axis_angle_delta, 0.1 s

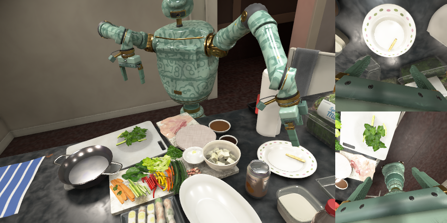R 448 -47 249, 0 0 -100, 0 -100 0, 110. L 409 675 133, -7 35 -93, -100 -4 6, 110. Camera 1096 682 614, -66 -55 -51, -57 81 -13

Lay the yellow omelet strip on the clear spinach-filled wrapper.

right position: 0.0 0.0 0.0
left position: -0.2 0.6 0.1; rotation: 0.57 0.26 -0.78 1.4
